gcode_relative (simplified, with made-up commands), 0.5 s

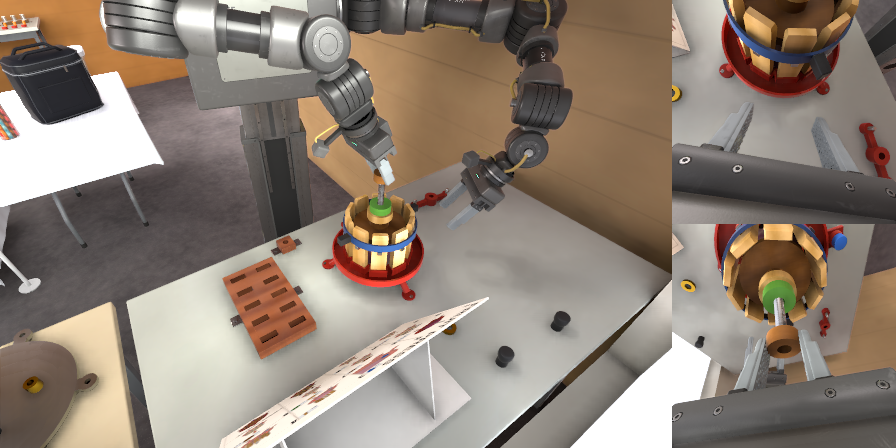R 433 187 271, -11 41 -91, -97 -26 0, 34. L 457 351 146, -15 -56 -82, -97 26 0, 70. Base. Camera 1011 -44 669, -74 16 -65, 24 97 -3

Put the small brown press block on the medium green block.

T1 G91 G1 X1.1 Y0.0 Z-51.2 A0.0 B0.0 C0.0 S0.0
